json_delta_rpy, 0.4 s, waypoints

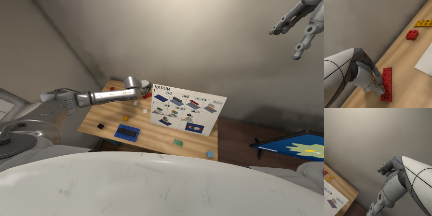R 510 -320 574, -1 -1 -100, 100 0 -1, 104, tips 9 -10 133, 25 112 135, 7 113 135, -11 113 131. L 672 176 44, 0 0 -100, -87 49 0, 0, tips 18 -40 123, 19 -61 124, 7 -47 80, -11 -44 71. Base. Head 6 60. Camera 151 6 764, 47 5 -88, 10 -100 0

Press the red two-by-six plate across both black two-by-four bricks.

{"right": {"position": {"x": -0.3, "y": 0.3, "z": 0.2}}, "left": {"position": {"x": -3.2, "y": -1.8, "z": -30.9}, "rotation": {"roll": -0.6, "pitch": 0.3, "yaw": -0.9}, "thumb": {"thumb_x": -0.1, "thumb_y": 0.2, "thumb_z": 0.1}, "index": {"index_x": -0.1, "index_y": 0.1, "index_z": 0.0}, "middle": {"middle_x": -0.1, "middle_y": 0.0, "middle_z": 0.1}, "ring": {"ring_x": 0.0, "ring_y": 0.1, "ring_z": -0.6}}, "base": {"forward": 0.0, "left": 0.1, "turn_left": 0.0}}
